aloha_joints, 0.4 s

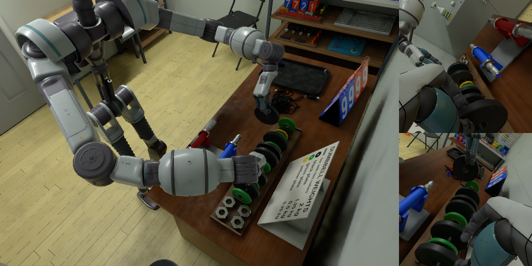R joints 81 26 -79 65 105 -63 -61, 790 -33 187, 0 0 -100, 2 100 0, 34, tips 22 31 153, 29 85 155, 6 86 154. L joints 46 53 -32 95 89 -70 -77, 687 321 219, 34 0 -94, 1 100 0, 10, tips 20 -42 153, 27 -72 154, 6 -72 153. Torso joints 552. Base. Camera 991 -549 1090, -42 50 -75, 82 56 -9
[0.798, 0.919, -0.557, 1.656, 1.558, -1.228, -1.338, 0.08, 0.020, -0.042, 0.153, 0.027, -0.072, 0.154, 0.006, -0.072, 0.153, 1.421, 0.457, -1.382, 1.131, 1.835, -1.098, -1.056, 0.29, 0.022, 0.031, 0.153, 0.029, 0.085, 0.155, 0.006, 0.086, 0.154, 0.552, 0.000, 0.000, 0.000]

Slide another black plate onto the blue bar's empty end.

[0.650, 0.953, -0.567, 1.795, 1.506, -1.108, -1.284, 0.00, 0.025, -0.079, 0.137, 0.029, -0.047, 0.143, 0.007, -0.061, 0.148, 1.419, 0.459, -1.383, 1.135, 1.834, -1.096, -1.056, 0.29, 0.022, 0.030, 0.153, 0.030, 0.086, 0.155, 0.006, 0.086, 0.154, 0.552, 0.000, 0.000, 0.000]
